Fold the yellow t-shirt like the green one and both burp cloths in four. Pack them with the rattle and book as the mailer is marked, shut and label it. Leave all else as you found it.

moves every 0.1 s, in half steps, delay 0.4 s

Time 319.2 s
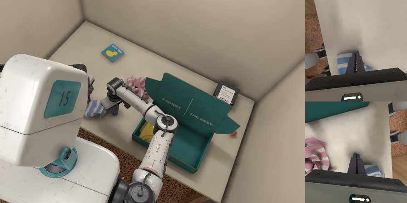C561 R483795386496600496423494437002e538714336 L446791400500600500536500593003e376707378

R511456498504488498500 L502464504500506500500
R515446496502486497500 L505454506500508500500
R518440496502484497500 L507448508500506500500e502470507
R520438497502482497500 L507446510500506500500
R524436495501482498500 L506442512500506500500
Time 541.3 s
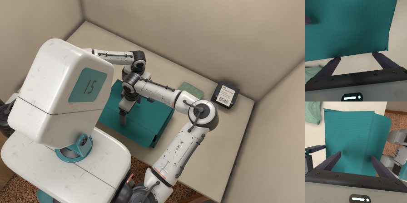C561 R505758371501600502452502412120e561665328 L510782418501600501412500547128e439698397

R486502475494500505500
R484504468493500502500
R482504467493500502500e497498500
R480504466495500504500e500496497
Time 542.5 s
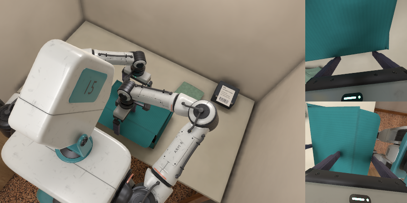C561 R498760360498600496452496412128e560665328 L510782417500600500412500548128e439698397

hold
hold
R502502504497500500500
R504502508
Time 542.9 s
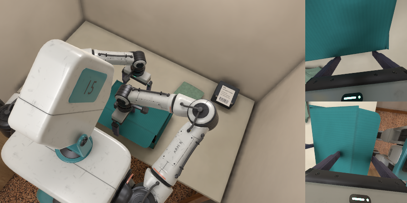C561 R498760359500600501452501412128e560663328 L510782417500600500412500548128e439698397

R506504509503500500500
R506508509508500496500
R507510508512500494500
R506510509513500492500
R506510512514500491500e481484506
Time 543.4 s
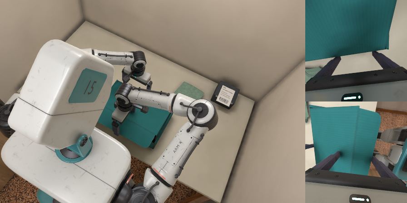C561 R498760360500600500452500412128e559664328 L510782417500600500412500548128e439698397

R508510513514500491500e481484506
R509510514515500493500e485488504 L498500499
R511508516513500492500e486492505
R508504513509500494500
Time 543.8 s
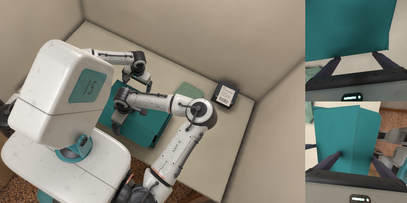C561 R499762361504600507452508413128e558662328 L510782418500600500412500548128e439698397

hold
hold
R508500513505500496500
R510502520508500496500
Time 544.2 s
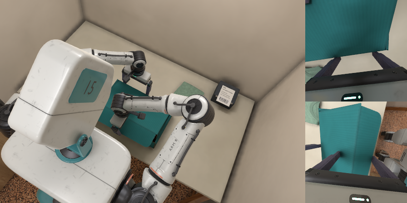C561 R500764363509598517453519414128e554660329 L510782418500600501412500547128e439698397

R512502524508502496500
R515504526508502496500
R517504527
R516506529504500498500
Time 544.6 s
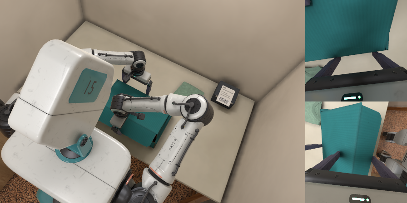C561 R501765364511597519454522414128e554660330 L510782418500600501412500547128e439698397

R516508529
R515508526
R511506518
hold
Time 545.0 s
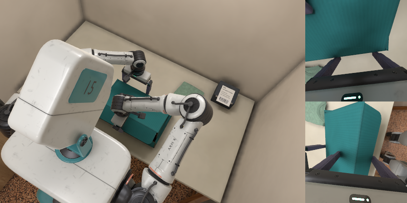C561 R502765368512597523454526415128e554660330 L510782418500600501411500546128e439698397

hold
hold
R507502510503500500496
R509502514504500498490
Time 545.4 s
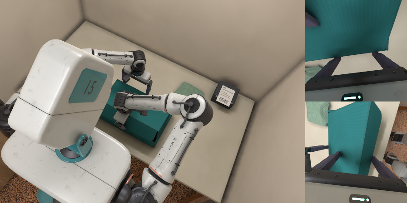C561 R505766372513596523454527415128e554661330 L510782418500600501411500547128e439698397

R508502516505502496500
R508502516507502498484
R506506509507500498500
R506508509504500498500
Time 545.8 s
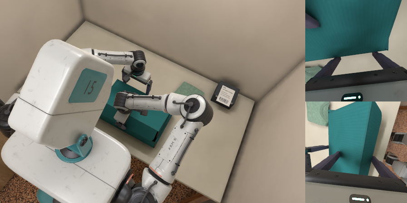C561 R505766372513596524454527415128e554661330 L510782418500600501412500547128e439698397

hold
R505504506
hold
hold
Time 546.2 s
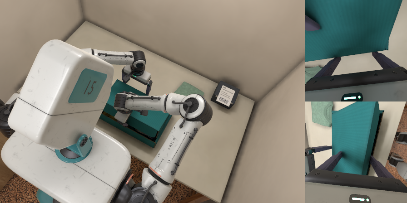C561 R506767374515595529455533417112e553662331 L510782418500600501412500547128e439698397

R503506502
R502510501e495500504
R502514501496500502500
R503516502492500504500
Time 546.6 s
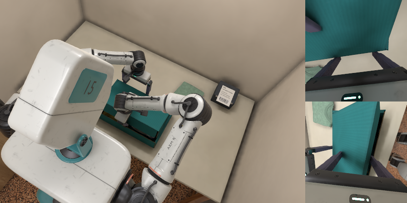C561 R506767375516594529455533417112e553662331 L510782418500600501412500547128e439698397

R503520502490500507500
R503520502487500508500
R503518502487500508500
R502514504490502507500
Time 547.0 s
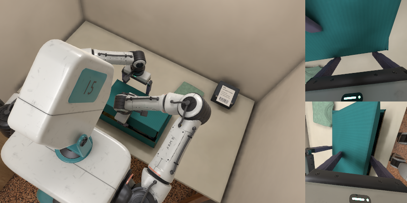C561 R506768375516594529455533417113e553662332 L510782418500600501412500547128e439698397

R503510502491502506500
hold
hold
hold
